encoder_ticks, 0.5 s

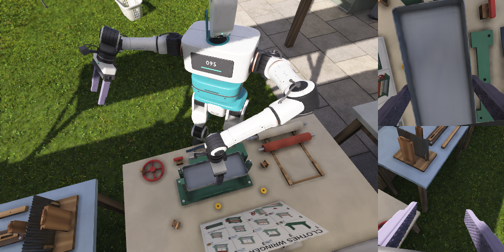R joints 102 67 -64 114 -109 111 66, 482 -402 453, 53 -31 -79, -50 -87 0, 89. L joints 114 26 -125 85 -65 69 -3, 518 162 204, 0 0 -100, -78 -63 0, 109. Torso joints 391. Base. Camera 790 245 1017, -46 -30 -84, -42 90 -9
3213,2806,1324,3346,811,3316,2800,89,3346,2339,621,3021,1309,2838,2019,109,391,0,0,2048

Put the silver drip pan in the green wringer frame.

3213,2807,1324,3346,811,3315,2800,89,3188,2320,611,2982,1199,2734,2049,99,391,0,0,2048
